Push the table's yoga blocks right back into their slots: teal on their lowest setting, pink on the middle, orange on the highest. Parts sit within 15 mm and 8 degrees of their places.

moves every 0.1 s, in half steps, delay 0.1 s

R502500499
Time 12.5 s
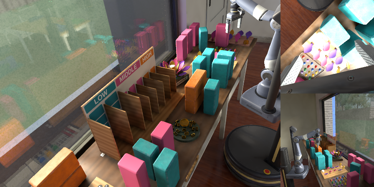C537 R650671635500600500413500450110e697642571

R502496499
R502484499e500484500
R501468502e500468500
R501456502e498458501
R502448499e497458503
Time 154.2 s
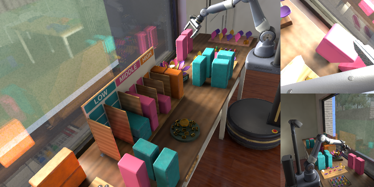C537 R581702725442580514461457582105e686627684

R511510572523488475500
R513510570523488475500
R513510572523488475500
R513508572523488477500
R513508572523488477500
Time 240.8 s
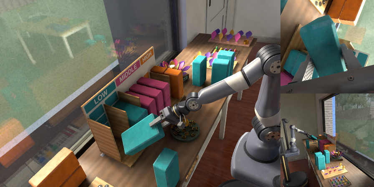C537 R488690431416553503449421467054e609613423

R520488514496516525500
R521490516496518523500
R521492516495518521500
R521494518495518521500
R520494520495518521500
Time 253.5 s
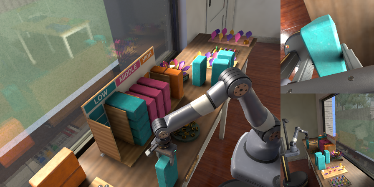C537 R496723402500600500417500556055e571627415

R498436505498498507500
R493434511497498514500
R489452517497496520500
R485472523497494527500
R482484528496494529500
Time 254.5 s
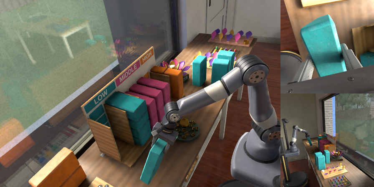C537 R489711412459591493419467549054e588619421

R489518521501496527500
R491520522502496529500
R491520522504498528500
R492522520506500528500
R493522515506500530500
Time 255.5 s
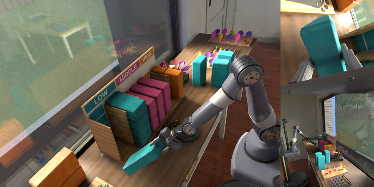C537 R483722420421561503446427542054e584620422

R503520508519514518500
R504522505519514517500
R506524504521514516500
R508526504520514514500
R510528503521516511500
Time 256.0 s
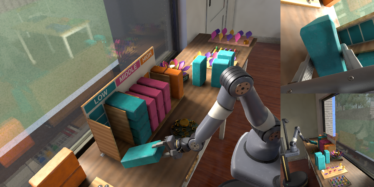C537 R484730422414543526465412531054e570628414

R511530502521516511500
R514532503521516511500
R516536503521518510500
R520542501521518510500
R519540499518514508500
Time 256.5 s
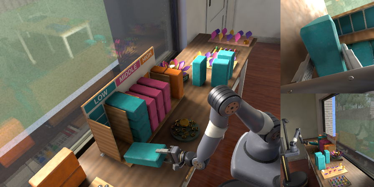C537 R487739422416530546477405519054e559639404

R513532502513512506500
R509518501508508504500
R504506501
hold
hold
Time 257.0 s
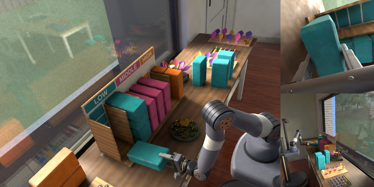C537 R490745422419523554481403513054e552649397

R503498501
hold
hold
R503496501
hold
R503498501
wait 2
R494500506
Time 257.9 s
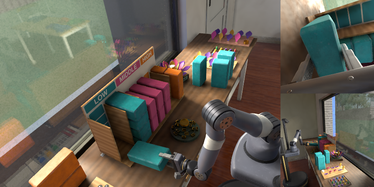C537 R490745422419523554481403513054e552649397

R483504512
R477510519
R471510521
R470508522
R470506522
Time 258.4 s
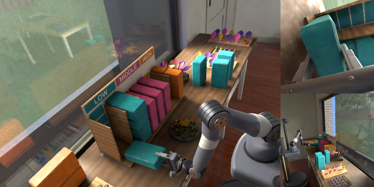C537 R484748426419523554481403512054e549652400

R471506521
R473504520
R472502523
R467502525
R452502532
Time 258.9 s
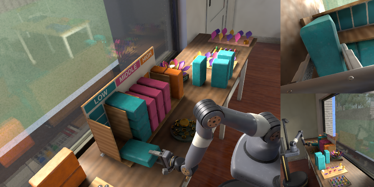C537 R474749433419523554481403512054e545655407

R440504541
R436504547
R436504547
R435502545
R437504544
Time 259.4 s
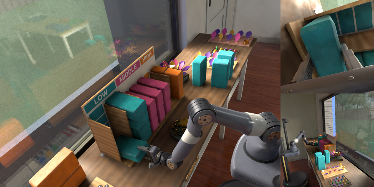C537 R458751444419523554481403512054e540660415

R446506539
R460508530
R475506518
R490504508498498501540
R499502503498500501540
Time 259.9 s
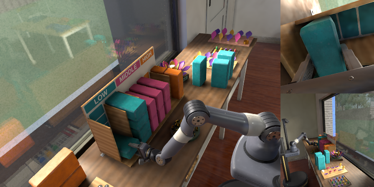C537 R446753452419523554481403512054e537667421

R503502501500500500540
R503498501500500500540
R503496501500500500537
hold
hold
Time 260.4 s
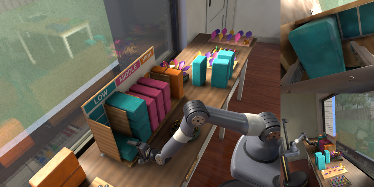C537 R445754452419523554481403513096e536668422

hold
hold
hold
R503498501
R503502501495500493500
R503506501488500485500
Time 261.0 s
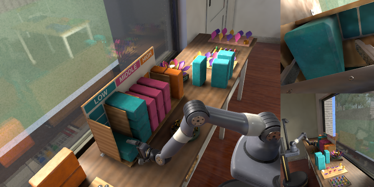C537 R445754452419523554481403513110e536668422

R501506504485500478500
R501508504482500473500
R501510502480500469500
R504510499481500471500
R511514494482500473500
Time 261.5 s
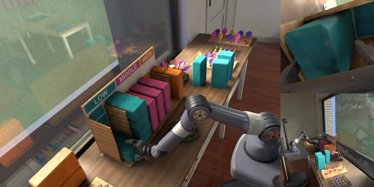C537 R445757452427548549460412526110e539661424

R521516488482500473500
R531512480487500481500
R533500479493500492500
R521482488
R503466501499500498500
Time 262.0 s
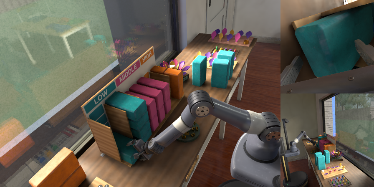C537 R450759449437566541445425537110e542657424

R486468514
R477482519
R473492520
R475498520
R480500516
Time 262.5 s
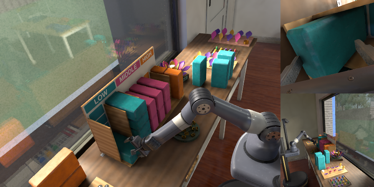C537 R445754452438567541444426537110e542657426

R487498511
R494498506
hold
hold
hold
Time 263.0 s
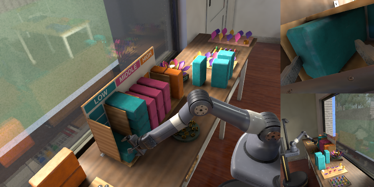C537 R442754454438567541444426537110e541658427

R514490493
R528480483
R546464468495494504500
R558452460490490508495
R557448462485484512500
R545450467481480511500
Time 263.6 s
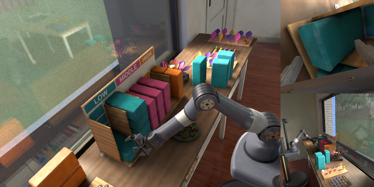C537 R451747448435566536445425538106e549647425

R533456473479482508500
R524458478483484506500
R520458480485484505500
R523450477482484502500
R526438473477480500500
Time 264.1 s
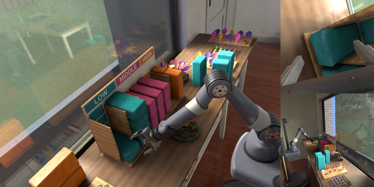C537 R460735440425565514444428540105e561635428

R523444477482484496500
R519460487487490494500
R511476494494494496500
hold
hold
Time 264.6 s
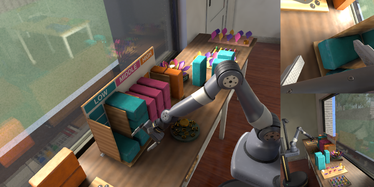C537 R465723435427568495437435543105e571628430

hold
B501501500
B504507500
B508516500
B513525500
